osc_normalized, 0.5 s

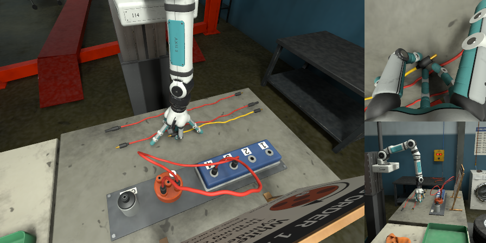R 475 -4 16, 0 -10 -99, -100 0 0, 31, tips 0 -24 146, 113 -37 129, 14 19 147, -14 19 146, -111 -36 131. Base. Camera 930 -163 637, -61 26 -75, 36 93 2

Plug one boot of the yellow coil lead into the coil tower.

[0.001, -0.001, -0.002, 0.000, 0.000, 0.000, 0.71, 0.000, 0.020, -0.001, 0.000, 0.000, 0.000, -0.021, -0.031, 0.000, 0.014, -0.020, 0.001, 0.000, 0.000, 0.000, 0.000, 0.000, 0.000]
